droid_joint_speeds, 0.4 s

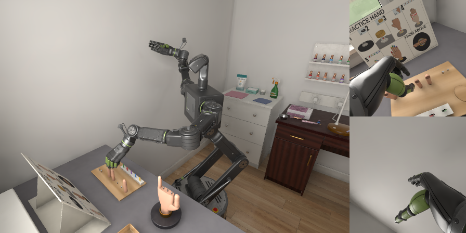R joints 28 112 51 137 -114 81 -19, 276 -281 672, 88 39 27, 37 -92 13, 96, tips 15 -12 123, 21 106 124, 4 106 125, -13 107 122, -28 104 102. L joints 89 49 -96 92 -130 64 -89, 621 268 118, 17 -19 -97, -85 -53 -5, 13, tips 15 -27 124, 15 -67 126, 6 -44 74, -10 -40 66, -22 -39 60. Torso joints 358. Base. Camera 536 1161 789, -25 -87 -42, -96 27 1

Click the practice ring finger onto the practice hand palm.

[0.00, 0.00, 0.00, 0.00, 0.00, 0.00, 0.00, 0.00, 0.000, 0.000, 0.000, 0.000, 0.000, 0.000, 0.000, 0.000, 0.000, 0.000, 0.000, 0.000, 0.000, 0.000, 0.000, -0.01, -0.01, 0.00, -0.01, 0.00, 0.00, 0.00, 0.87, 0.000, 0.000, 0.000, 0.000, 0.000, 0.000, 0.000, 0.000, 0.000, 0.000, 0.000, 0.000, 0.000, 0.000, 0.000, 0.000, 0.000, 0.000, 0.000]
